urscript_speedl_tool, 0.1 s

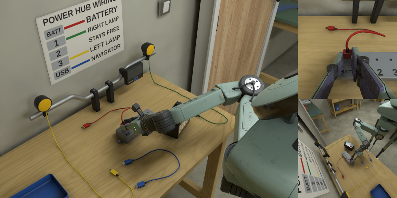R -91 893 940, -59 60 54, 68 1 73, 17. Camera 1823, 0 62 78, 100 0 0

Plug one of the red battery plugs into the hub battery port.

speedl(in_tool([-0.026, 0.006, 0.021, 0.00, 0.00, 0.00]), a=5)
rq_move(255)
